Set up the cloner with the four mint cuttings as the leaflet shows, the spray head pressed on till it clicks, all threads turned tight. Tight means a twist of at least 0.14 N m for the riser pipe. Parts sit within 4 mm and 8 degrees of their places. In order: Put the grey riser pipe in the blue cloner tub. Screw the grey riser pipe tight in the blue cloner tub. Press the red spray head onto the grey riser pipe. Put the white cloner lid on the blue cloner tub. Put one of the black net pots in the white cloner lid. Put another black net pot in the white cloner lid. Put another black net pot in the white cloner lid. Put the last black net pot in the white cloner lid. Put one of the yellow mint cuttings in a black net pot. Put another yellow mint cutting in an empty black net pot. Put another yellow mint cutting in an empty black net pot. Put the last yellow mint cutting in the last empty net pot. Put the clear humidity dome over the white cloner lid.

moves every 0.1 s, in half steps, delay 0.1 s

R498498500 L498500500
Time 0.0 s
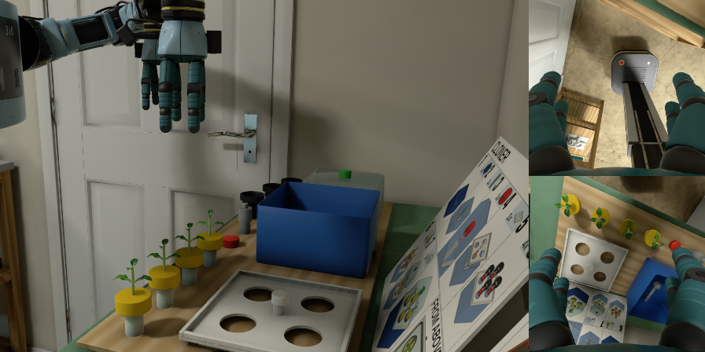C512 R475518424500600500493500600112t519434631i519566631m481566631r481434631e428474364 L446519513500600500507500400112t519566631i519434631m481434631r481566631e408475579

B503501498
B511504492
B522507483
B533510475
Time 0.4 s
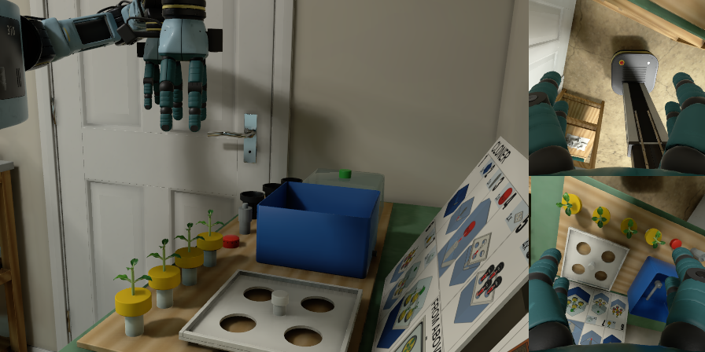C512 R476517423500600500495500600112t519434631i519566631m481566631r481434631e429474364 L449519513500600500506500400112t519566631i519434631m481434631r481566631e411475579

B541513470
B547515466
B550515463
B551515463
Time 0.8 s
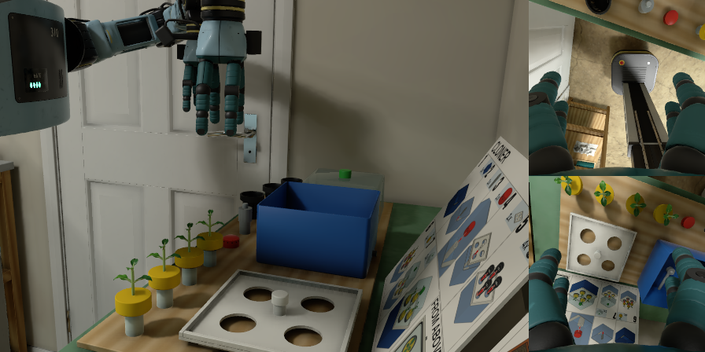C512 R491518419500600500504500600112t519434631i519566631m481566631r481434631e437474365 L472520511500600500496500400112t519566631i519434631m481434631r481566631e437475580

B548514465
B542513469
B534511474
B524508481
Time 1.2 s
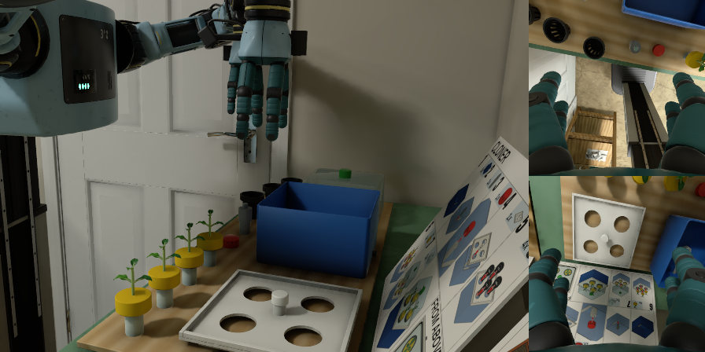C512 R505518412499600500514500599112t519434631i519566631m481566631r481434631e446474364 L496520506500600500486500401112t519566631i519434631m481434631r481566631e469475578

B513504490
hold
R491498499 L491496499
hold
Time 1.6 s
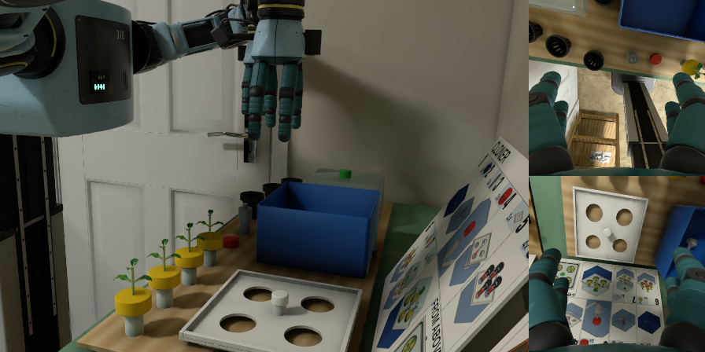C512 R508518410500600500516500599112t519434631i519566631m481566631r481434631e448474363 L501519504500600500484500401112t519566631i519434631m481434631r481566631e479475577

hold
hold
hold
hold
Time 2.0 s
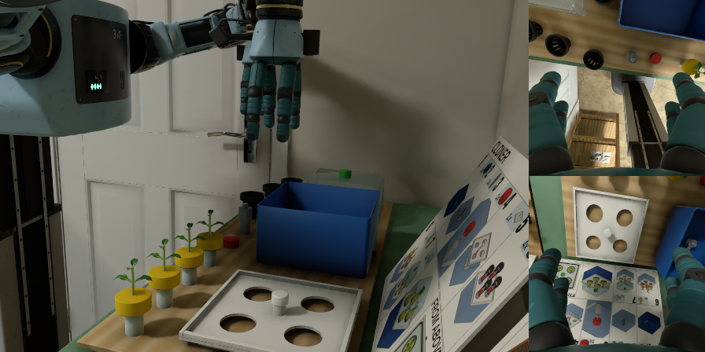C512 R508518410500600500516500599112t519434631i519566631m481566631r481434631e449474363 L501519504500600500484500401112t519566631i519434631m481434631r481566631e479475576

hold
R496502499t500506500i500494500m500494500r500506500 L494502500t500494500i500506500m500506500r500494500
R499508498t500512500i500488500m500488500r500512500 L495508498t500488500i500512500m500512500r500488500
R503518497t500512500 L494516496t500488500i500512500m500512500r500488500
